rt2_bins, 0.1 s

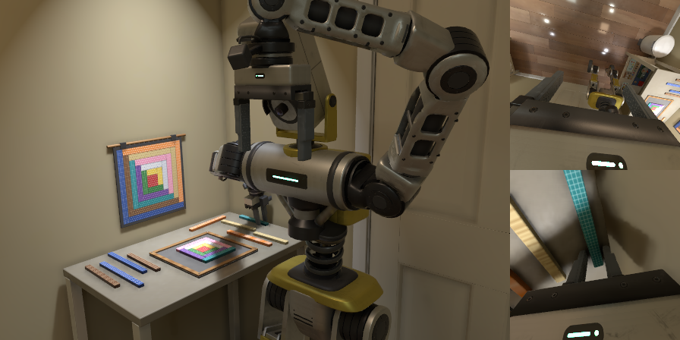R -402 -567 19, -18 1 -98, -98 3 18, 30. L 359 184 510, 0 0 -100, 0 -100 0, 110. Base. Camera 851 624 628, -70 -68 -22, -69 72 -3

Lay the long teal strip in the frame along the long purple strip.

0 128 128 128 128 128 128 255 128 128 128 128 128 128 0 128 128 128
